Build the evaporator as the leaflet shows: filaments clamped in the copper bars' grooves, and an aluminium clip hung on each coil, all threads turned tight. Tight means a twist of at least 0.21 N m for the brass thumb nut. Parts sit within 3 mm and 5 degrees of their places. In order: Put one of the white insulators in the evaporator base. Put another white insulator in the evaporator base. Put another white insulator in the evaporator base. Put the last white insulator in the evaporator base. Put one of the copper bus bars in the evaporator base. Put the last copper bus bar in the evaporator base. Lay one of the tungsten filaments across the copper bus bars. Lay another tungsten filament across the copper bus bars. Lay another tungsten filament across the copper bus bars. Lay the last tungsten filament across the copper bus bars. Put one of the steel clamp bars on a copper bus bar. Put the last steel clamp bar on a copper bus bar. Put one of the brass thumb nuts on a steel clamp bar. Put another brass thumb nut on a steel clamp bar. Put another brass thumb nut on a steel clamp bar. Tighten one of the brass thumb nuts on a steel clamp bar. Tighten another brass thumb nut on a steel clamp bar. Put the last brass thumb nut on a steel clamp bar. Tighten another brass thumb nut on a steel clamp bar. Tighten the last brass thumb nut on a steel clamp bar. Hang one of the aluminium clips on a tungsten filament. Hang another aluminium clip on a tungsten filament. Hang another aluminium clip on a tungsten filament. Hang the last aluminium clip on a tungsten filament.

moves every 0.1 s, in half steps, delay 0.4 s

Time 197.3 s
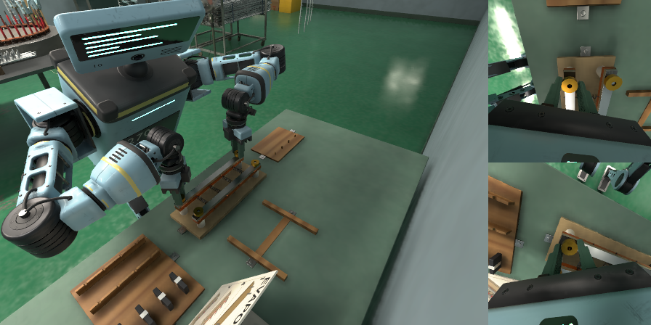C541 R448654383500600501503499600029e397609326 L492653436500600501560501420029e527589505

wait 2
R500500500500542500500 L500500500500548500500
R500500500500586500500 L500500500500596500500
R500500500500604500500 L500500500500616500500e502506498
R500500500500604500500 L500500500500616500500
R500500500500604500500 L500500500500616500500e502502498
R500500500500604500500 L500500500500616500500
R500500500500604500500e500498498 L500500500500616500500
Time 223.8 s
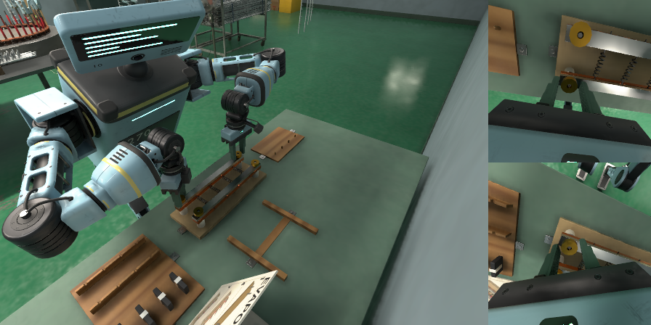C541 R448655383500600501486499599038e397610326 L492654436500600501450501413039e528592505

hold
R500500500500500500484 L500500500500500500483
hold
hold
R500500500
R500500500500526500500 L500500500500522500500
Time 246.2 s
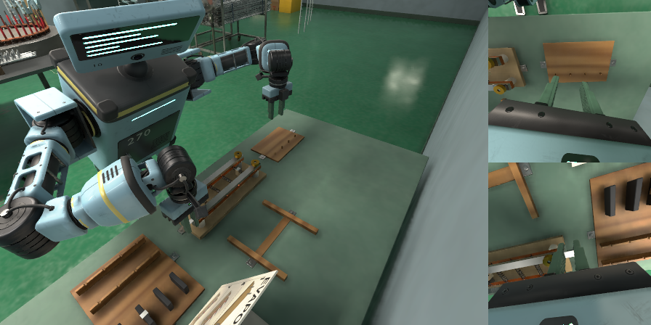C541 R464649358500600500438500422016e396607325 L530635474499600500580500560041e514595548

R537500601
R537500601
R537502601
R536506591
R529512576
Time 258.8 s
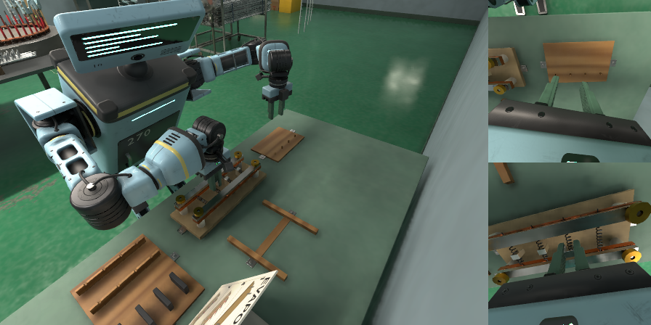C541 R474656397499600501438500422016e422607341 L530635474499600500580500560041e514595548

R500524500
R500516500
R500508500
hold
hold
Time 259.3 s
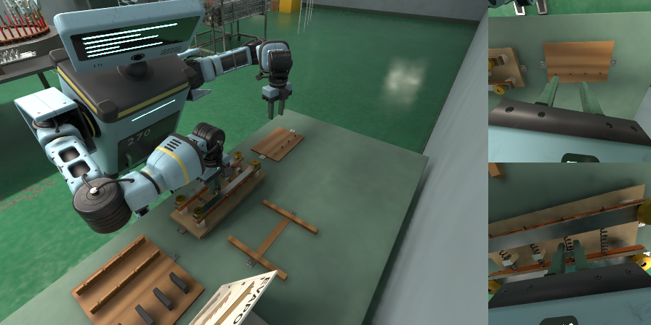C541 R473663398499600501438500422016e421611341 L530635474499600500580500560041e514595548

hold
hold
hold
R500500500500500500514
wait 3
R500488500
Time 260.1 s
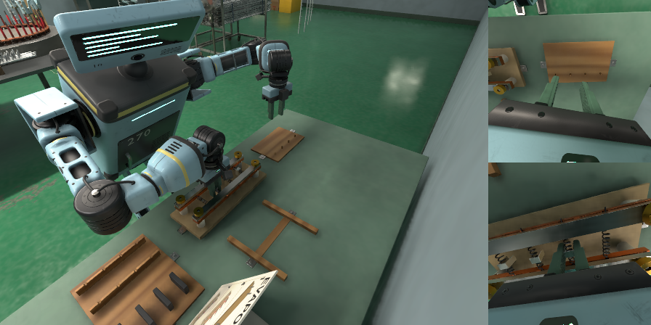C541 R473664398499600501438500422019e421612341 L530635474499600500580500560041e514595548

R500470500
R497446494
R493424485
R484430458e473458475
R472462426e442474454
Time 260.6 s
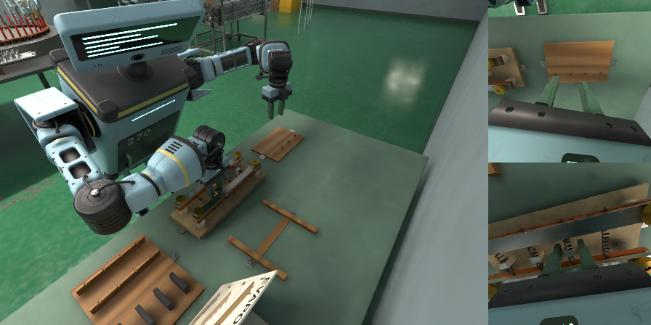C541 R473663398499600501438500422030e421611341 L530635474499600500580500560041e514595548

R461490404
R458500398
R458502398
R460502398
R460500398
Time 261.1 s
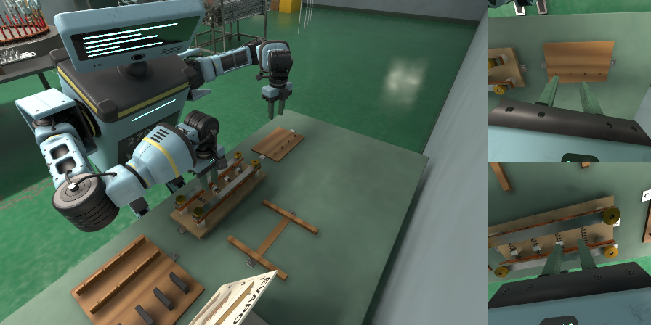C541 R469648386499600501438500422030e411603332 L530635474499600500580500560041e514595548

R460502398e420496475
R460502398e423494480
R460500398e428496485
R458500398e429498489
R458502398e433498492
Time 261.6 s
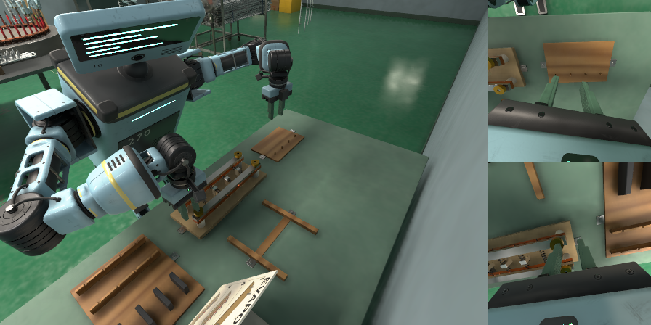C541 R459648361499600501438500422030e392605324 L530635474499600500580500560041e514595548

R460502398
R461502400
R460500398500500500497
R460502398500500500497
R461508400
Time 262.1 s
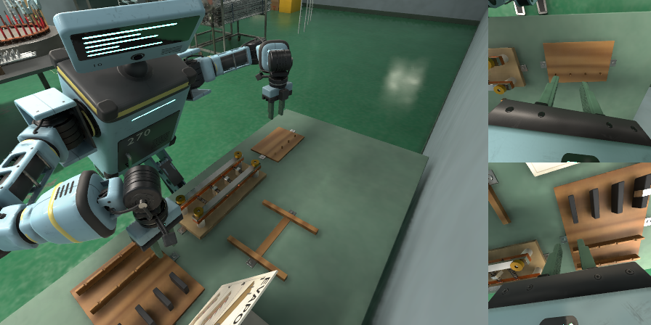C541 R447649331499600501438500422030e370604320 L530635474499600500580500560041e514595548

R461518404e476500503
R469530422498500498500e482504501
R481540455e492506500
R492538479
R501518494
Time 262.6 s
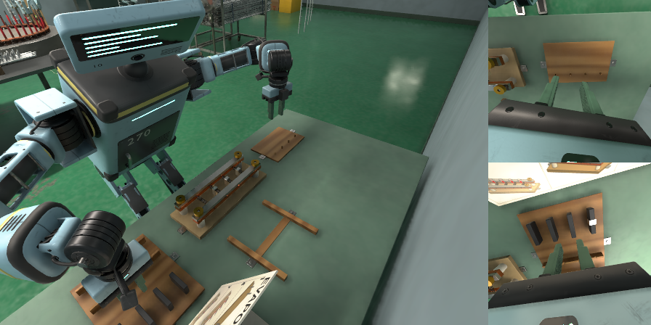C541 R436650303499600501438500422027e361604320 L530635474499600500580500560041e514595548

hold
hold
R500500500
hold
hold
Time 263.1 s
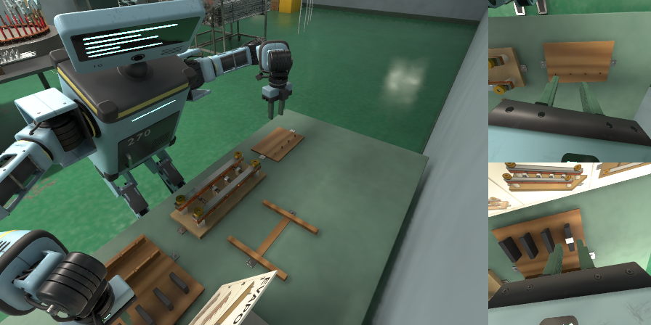C541 R432658294499600501438500422027e360606320 L530635474499600500580500560041e514595548

hold
R500518500
R498536500
R498546500
R500544500
R500538500
R500528500
hold
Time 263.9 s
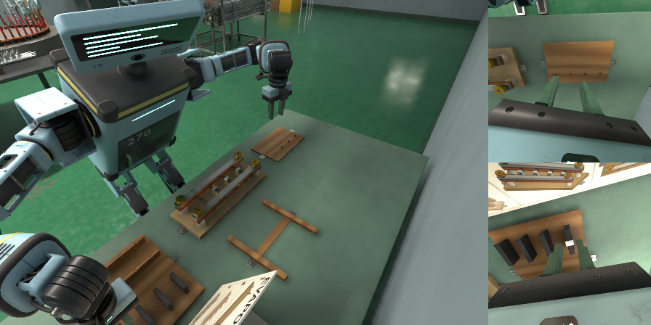C541 R432663294499600501438500422027e360608320 L530635474499600500580500560041e514595548

R500504500
hold
R500500500500500500487
hold
hold
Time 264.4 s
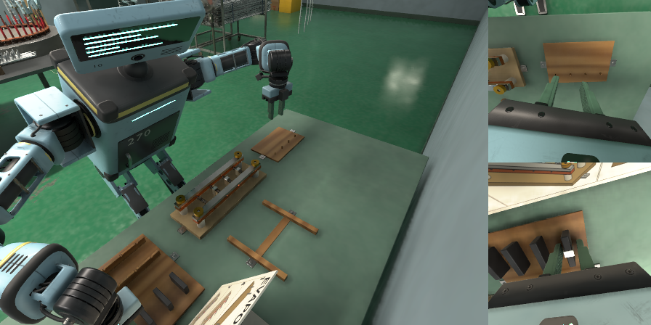C541 R432670294499600500438500422027e360610320 L530635474499600500580500560041e514595548

hold
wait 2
R500484500
R500464500
R500442502
R501430506
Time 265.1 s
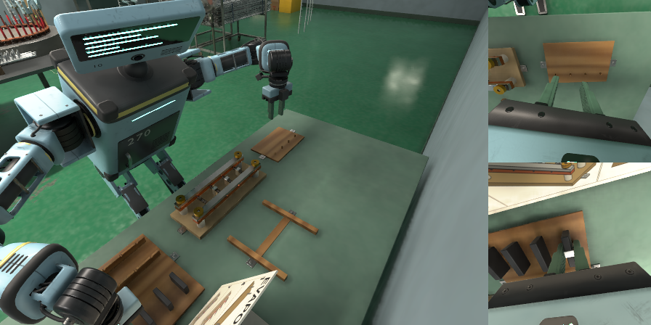C541 R432670294499600500438500422016e360610320 L530635474499600500580500560041e514595548

R509424525
R518428550500500502500e510472498
R528454574e516482499
R534482591e518492499
R535500599
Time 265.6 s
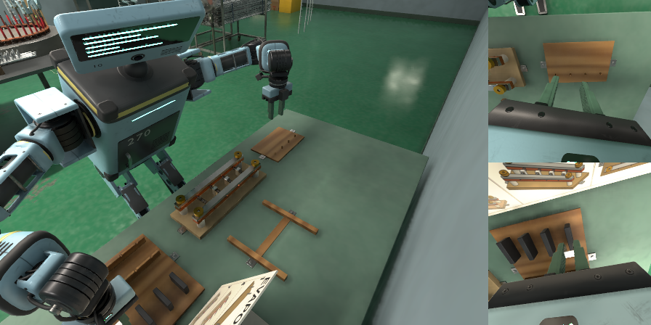C541 R433655296500600500438500422016e360606320 L530635473499600500580500560041e514595548

R535502599
R537500597
R537502599
R535502599e549500503
R535502599e554498504
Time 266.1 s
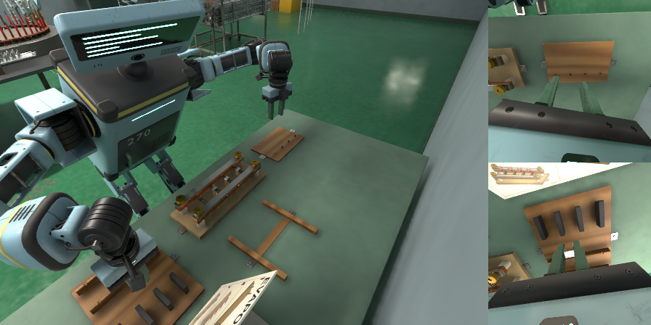C541 R440649317499600500438499422016e364603320 L530635474499600500580500560041e514595548

R535500599e560498507
R537502599
R537502599
R535502599
R535500599
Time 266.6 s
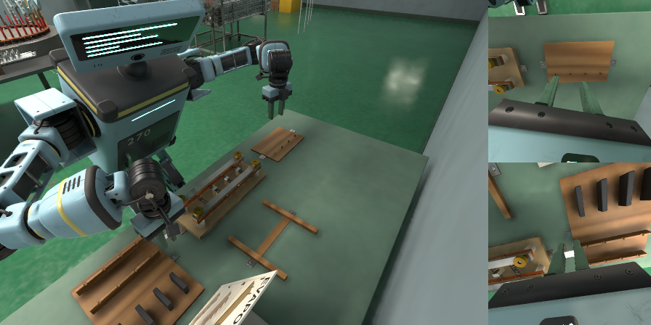C541 R451649347499600500438500422016e380604321 L530635474499600501580500560041e514595548

R535502597e579498532
R533508587e571498531
R528514570
R517526548
R509532527
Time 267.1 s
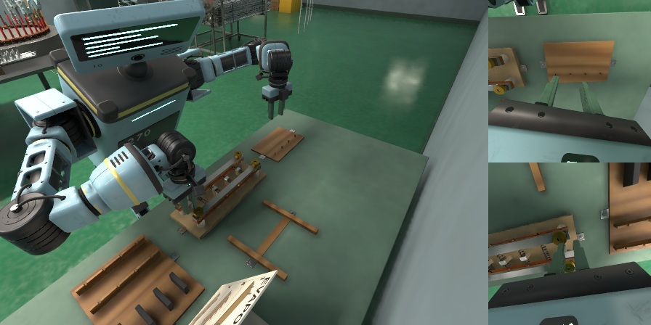C541 R460649371499600501438500422016e396605325 L530635474499600500580500560041e514595548

R502526510
R502510502
R500502500
hold
hold
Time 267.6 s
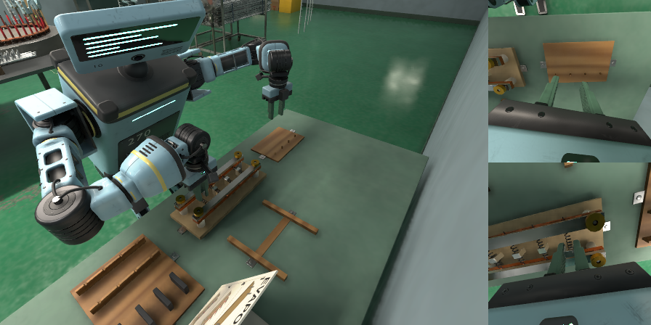C541 R465655385499600501438500422016e410608332 L530635474499600500580500560041e514595548

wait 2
R496510503
R493518505
R494524503
R498524500
R500526500
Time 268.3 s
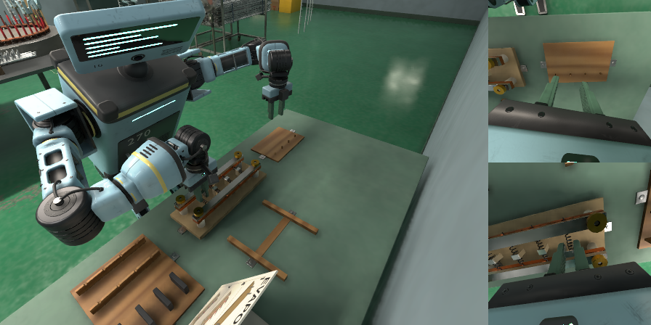C541 R464656386499600501438500422016e410608332 L530635474499600500580500560041e514595548

R500524500
R500516500
R500506500
R500502500
hold
